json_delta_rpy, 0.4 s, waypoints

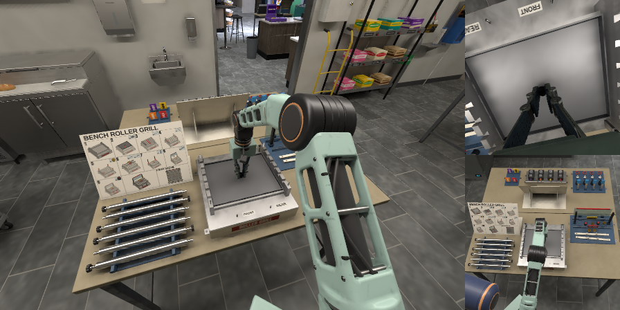R 508 372 101, -1 0 -100, -65 76 0, 15. Base. Head 25 43. Camera -5 171 725, 66 31 -68, 43 -90 0

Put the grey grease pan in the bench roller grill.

{"arm": {"position": {"x": 0.1, "y": 0.1, "z": -6.6}, "grip": 0.06}}
